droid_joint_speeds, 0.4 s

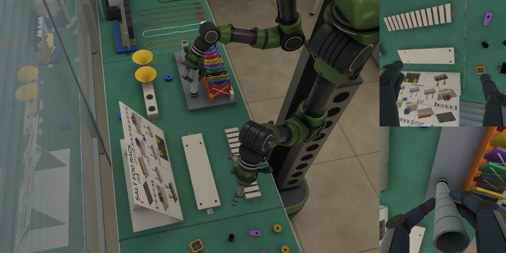R joints 7 -25 129 18 -69 151, 359 -223 143, 0 0 -100, -94 -35 1, 19, tips 0 -17 144, 12 19 146, -12 19 146. L joints 24 -8 139 -16 -107 -132, 366 339 263, 11 -26 -96, 24 94 -23, 126, tips 0 75 145, 12 -74 147, -12 -74 147. Torso joints 733. Base. Camera 622 785 1299, -13 -55 -83, -97 24 0

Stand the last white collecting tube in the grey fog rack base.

[-0.11, 0.08, -0.10, -0.15, -0.07, 0.12, 0.96, 0.000, 0.000, 0.000, 0.000, 0.000, 0.000, 0.000, 0.000, 0.000, 0.00, 0.00, 0.00, 0.00, 0.00, 0.00, 0.00, 0.000, 0.000, 0.000, 0.000, 0.000, 0.000, 0.000, 0.000, 0.000, 0.000, 0.000, 0.000, 0.000]
